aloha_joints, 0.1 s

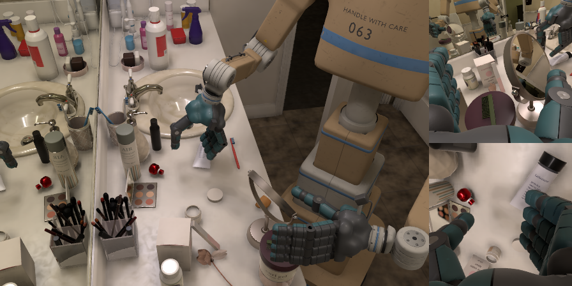R joints 2 22 114 10 -101 -135, 444 -386 108, 25 -19 -95, -73 60 -31, 84, tips 0 -60 181, 43 50 184, 14 50 184, -14 50 184, -43 50 184. L joints 25 11 65 96 -74 -9, 598 30 220, 23 -97 -10, -96 -21 -16, 156, tips 0 97 180, 43 -93 183, 14 -93 183, -14 -93 183, -43 -93 183. Torso joints 641. Camera 1192 208 1039, -59 -41 -70, -57 82 1
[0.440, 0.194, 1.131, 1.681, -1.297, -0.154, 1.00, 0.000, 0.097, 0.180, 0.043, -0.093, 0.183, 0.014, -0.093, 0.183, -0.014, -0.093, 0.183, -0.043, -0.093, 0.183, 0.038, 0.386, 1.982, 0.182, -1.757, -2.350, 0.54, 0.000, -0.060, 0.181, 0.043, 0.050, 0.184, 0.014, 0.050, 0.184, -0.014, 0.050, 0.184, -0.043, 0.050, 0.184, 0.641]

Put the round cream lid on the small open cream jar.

[0.440, 0.194, 1.130, 1.682, -1.298, -0.155, 1.00, 0.000, 0.097, 0.180, 0.043, -0.093, 0.183, 0.014, -0.093, 0.183, -0.014, -0.093, 0.183, -0.043, -0.093, 0.183, 0.121, 0.314, 1.924, 0.179, -1.833, -2.365, 0.45, 0.000, -0.049, 0.181, 0.043, 0.045, 0.184, 0.014, 0.045, 0.184, -0.014, 0.045, 0.184, -0.043, 0.045, 0.184, 0.641]
